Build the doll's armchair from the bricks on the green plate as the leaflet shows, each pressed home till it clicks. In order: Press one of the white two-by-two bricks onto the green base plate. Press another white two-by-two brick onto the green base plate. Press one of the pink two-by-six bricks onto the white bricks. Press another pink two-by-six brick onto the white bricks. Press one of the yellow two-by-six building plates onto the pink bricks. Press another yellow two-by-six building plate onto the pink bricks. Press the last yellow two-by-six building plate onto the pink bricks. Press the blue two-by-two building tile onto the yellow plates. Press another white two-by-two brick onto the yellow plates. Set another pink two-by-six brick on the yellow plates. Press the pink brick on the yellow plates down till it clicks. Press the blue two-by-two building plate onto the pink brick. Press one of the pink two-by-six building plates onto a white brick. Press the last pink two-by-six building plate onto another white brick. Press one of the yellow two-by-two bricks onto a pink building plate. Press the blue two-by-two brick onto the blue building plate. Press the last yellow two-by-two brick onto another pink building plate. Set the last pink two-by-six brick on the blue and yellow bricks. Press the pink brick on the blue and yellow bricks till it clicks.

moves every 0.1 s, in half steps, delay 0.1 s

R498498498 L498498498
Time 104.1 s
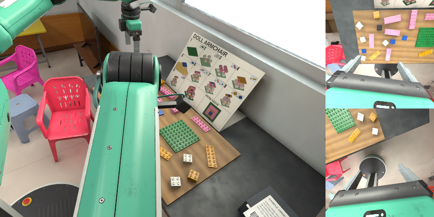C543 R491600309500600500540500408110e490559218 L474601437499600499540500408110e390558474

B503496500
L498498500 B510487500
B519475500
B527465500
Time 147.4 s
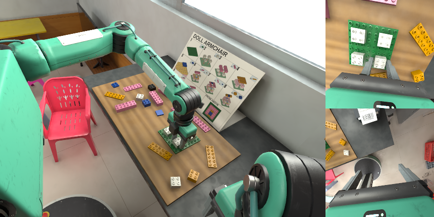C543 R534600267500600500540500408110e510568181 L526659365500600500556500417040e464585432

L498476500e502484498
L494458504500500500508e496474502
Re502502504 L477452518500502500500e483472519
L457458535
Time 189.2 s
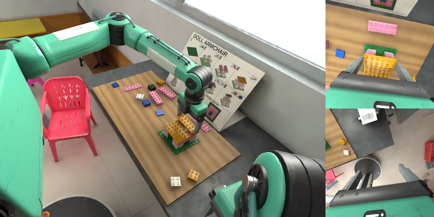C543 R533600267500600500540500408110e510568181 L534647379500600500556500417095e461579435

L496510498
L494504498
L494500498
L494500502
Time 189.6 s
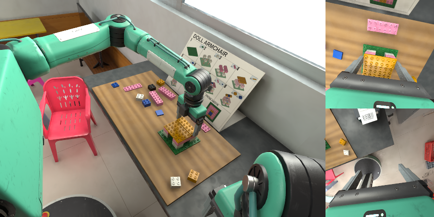C543 R533600267500600500540500408110e510568181 L534650379500600500556500417095e461580435

hold
L498500500
L500500496
L500500500
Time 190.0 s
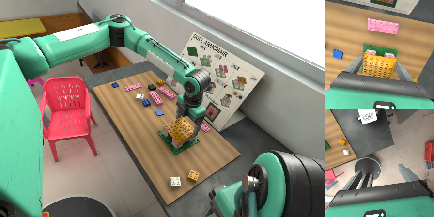C543 R533600267500600500540500408110e510568181 L534650379500600500556500417095e461580435

L498500504
L498502504
L498504502502500500500
L500510502e504500496
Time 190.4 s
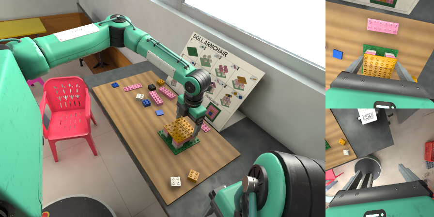C543 R533600267500600500540500408110e510568181 L534650379500600500556500417095e461580435

L500518502e504504496
L498522502498500502500e506514496
L498526502498500504500e506518496
L498524502500500500500e506510496
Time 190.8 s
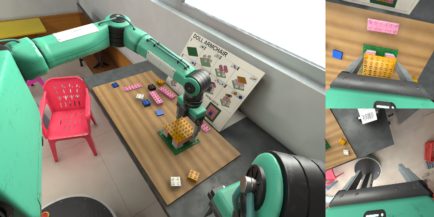C543 R533600267500600500540500408110e510569181 L534650379500600500556500417095e462580435

L498522502504500494500
hold
L498522502500500502500
hold
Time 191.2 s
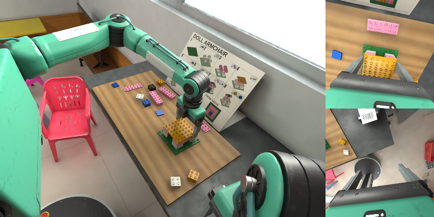C543 R533600267500600500540500408110e510568181 L534651379501600501556500417095e462580435

L498520502498500502500
hold
hold
L498510502
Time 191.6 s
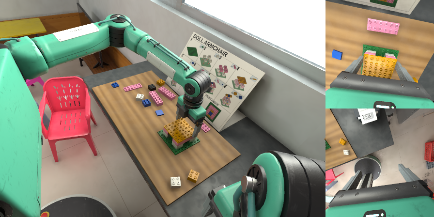C543 R533600267500600500540500408110e510568181 L534651379500600500556501417095e462580435

L498502502500500500510
L498498502500500500508
hold
hold
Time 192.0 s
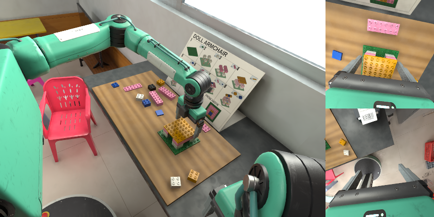C543 R534600268500600500540500408110e510568181 L534651379500600501556501417103e462580435

L496492498
L496478500
L494460504500502500460
L480456522500506500460
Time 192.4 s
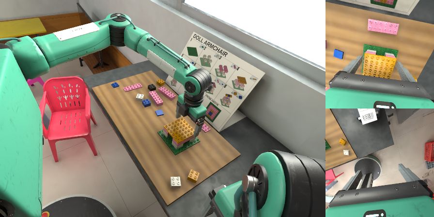C543 R533600267500600500540500408110e510568181 L534648379500600501556501417094e462579435

L461464539500510500464
L444486559498512500500e445490546
L433506569498512500500
L429520572500512500500
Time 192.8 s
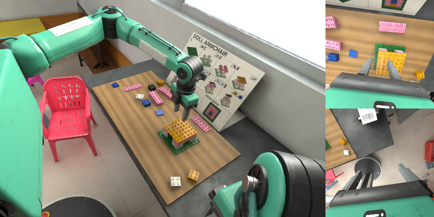C543 R533600267500600500540500408110e510568181 L525643389500600500550500413047e453575442

L433524569500512500500
L437526565500512502500
L444528557500512502500e440512533
L459530541500512500500e458510521
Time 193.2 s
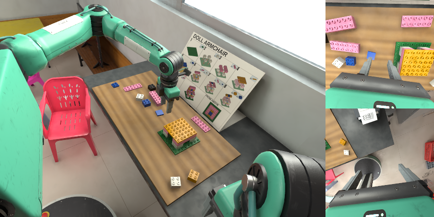C543 R533600267500600500540500408110e510568181 L511648403500600500542500409047e437579453

L474528526500510500500
L487516511
L496504504502502500500
hold
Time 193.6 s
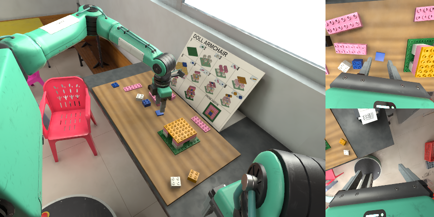C543 R533600268500600500540500408110e510568181 L507653408500600500536500407047e430580457

L498498500500500500500
L498502500
L498518500500498500500
L498532498
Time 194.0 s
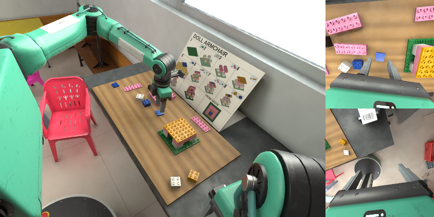C543 R533600267500600500540500408110e510568181 L507654408500600500536500407047e430581457

L498534498
L498528500
L498518500
L498508500
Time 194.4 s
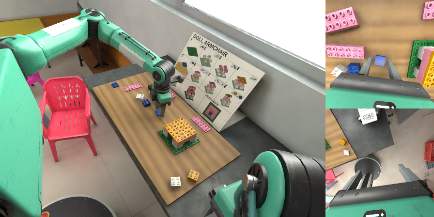C543 R533600267500600500540500408110e510568181 L507661408500600500537500407047e431584457

hold
hold
L500498498500500500460
L500498498500500500460
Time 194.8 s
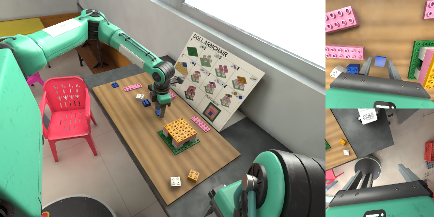C543 R533600267500600500540500408110e510568181 L507661408500600500537500407047e431585457

L498498500500500500460
L496500500500500500490
L498496500500500500490
L498482500500500500490
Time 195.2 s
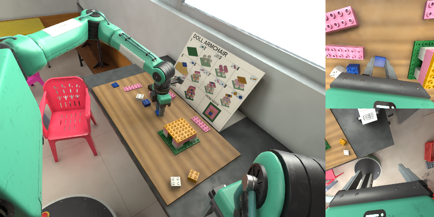C543 R533600267500600500540500408110e510568181 L507661408500600500537501407031e431585456

L498466498
L499452492500496500500e504476498
L507444483500492500500e513470493
L519448458500490500500
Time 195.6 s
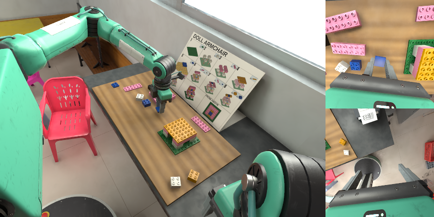C543 R533600268500600500540500408110e510568181 L507654407500600500539500408031e431582456

L529458436500490500500
L536466423500490500500
L538470419500490500500e571484456
L538478417500490498500e570488452
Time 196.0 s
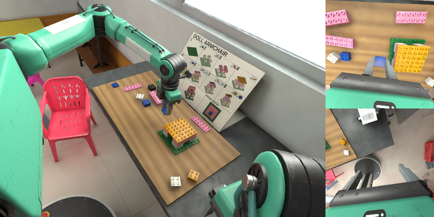C543 R534600267500600500540500408110e510568181 L514645393499600500546501411031e441577451

L536486419500490498500e565492453
L530496427498492498500
L526502442498492498500
L517514463500490500500
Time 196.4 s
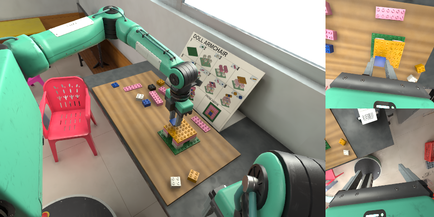C543 R534600267500600500540500408110e510568181 L522643376500600500552500414031e455575441

L509520481500490500500
L502514494
hold
hold
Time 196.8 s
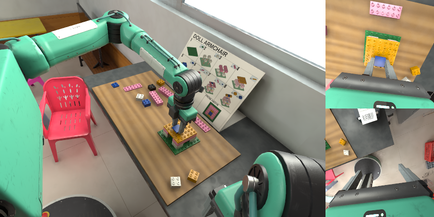C543 R534600267500600500540500408110e510568181 L524646372500600500556500417031e459577437

hold
L498500500
L498504502
L496506502
L498506502
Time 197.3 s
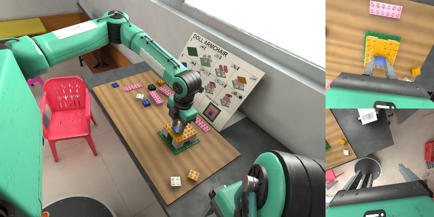C543 R533600267500600500540500408110e510568181 L524647372500600500556500417031e459578437

L500504502
hold
L496500502
L494500502
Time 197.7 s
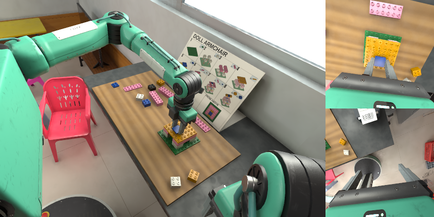C543 R533600267500600500540500408110e510568181 L524648372499600500556500417031e459578437

L494500500
L494500496
L498500496
L500500498
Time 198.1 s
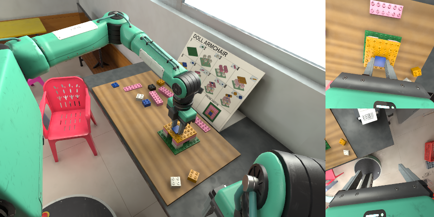C543 R533600267500600500540500408110e510568181 L524648372500600500556500417031e459578437

L500500500
L500504502
L498510502
L498516502
L498516502
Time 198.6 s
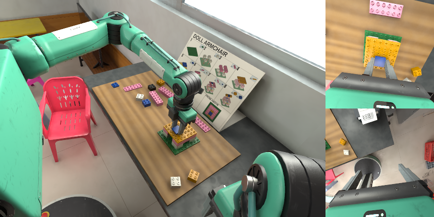C543 R533600267500600500540500408110e510568181 L524648372500600500556500417031e459578437

hold
hold
L498506502
L498500502500500500510
L498498502500500500507
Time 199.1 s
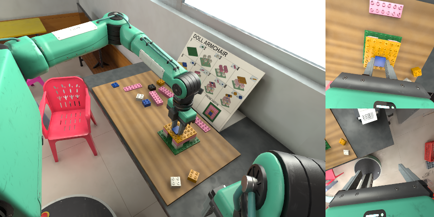C543 R533600267500600500540500408110e510568181 L524648372500600500556500417031e459579437

hold
hold
hold
L498490500e504492496
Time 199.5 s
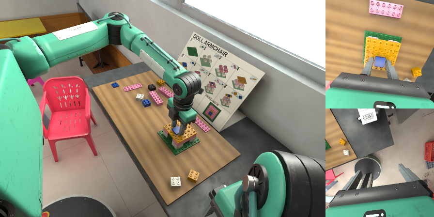C543 R534600267500600500540500408110e510568181 L524648372500600500556500417038e459579437

L498484500e500484498
L498486500e504492496
L496492500
hold
